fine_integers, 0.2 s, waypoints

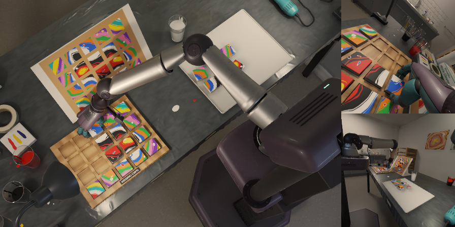R 469 500 31, 0 0 -100, -13 99 0, 46, tips 15 15 124, 24 77 125, 6 77 125, -10 43 56, -22 42 51. Base. Camera -64 463 1448, 29 -17 -94, -51 -86 0
46878,49957,3118,-2058,31326,-22,4633,1526,1544,12426,2390,7688,12530,592,7666,12520,-1041,4317,5596,-2237,4203,5090,0,0,0

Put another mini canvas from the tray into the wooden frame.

46871,49971,3124,-2056,31328,-20,6232,1326,444,12326,2398,8317,12529,792,8266,12520,-1075,4263,5573,-2174,4159,5082,2,1,0
